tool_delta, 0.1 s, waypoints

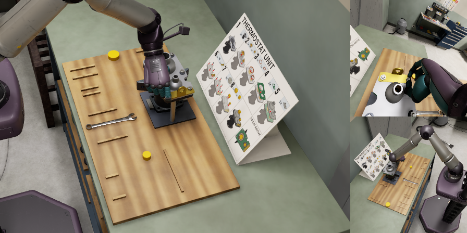R 35 1122 1072, 24 97 1, 5 0 -100, 2, tips 15 35 106, 19 58 109, 7 45 62, -10 42 56, -22 42 51. Base. Camera 2104, 4 75 66, 100 -5 0

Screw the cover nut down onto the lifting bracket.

R499500500501500496501t500498500i500502500m500499501r500501500l501500500 B500500500
